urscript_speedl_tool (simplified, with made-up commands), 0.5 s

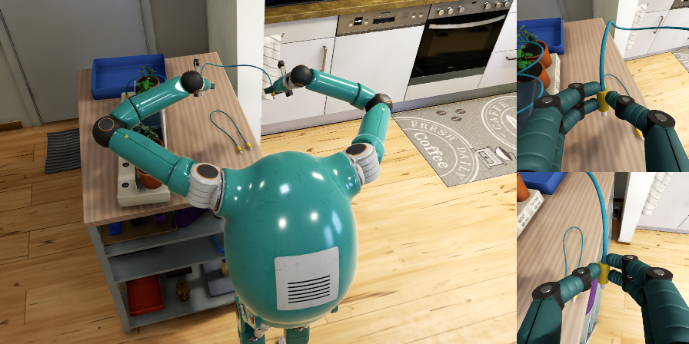R 80 1046 1517, -35 69 64, 88 1 47, 5, tips 0 -11 144, 12 11 146, -12 12 147. L -186 992 1453, 1 61 79, 100 2 -3, 5, tips 0 11 144, 12 -11 146, -12 -11 146. Base. Camera 1293, 2 70 71, 100 -2 0

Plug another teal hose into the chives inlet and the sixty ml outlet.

right: speedl(in_tool([0.069, 0.111, -0.110, -0.04, 0.30, -0.03]), a=5)
right: rq_move(255)
right: set_thumb([0.000, 0.000, 0.000])
right: set_index([0.000, 0.000, 0.000])
right: set_middle([0.000, 0.000, 0.000])
left: speedl(in_tool([0.017, 0.007, -0.016, -0.01, 0.09, -0.01]), a=5)
left: rq_move(255)
left: set_thumb([0.000, 0.000, 0.000])
left: set_index([0.000, 0.000, 0.000])
left: set_middle([0.000, 0.000, 0.000])
set_base([0.000, 0.000, 0.000])
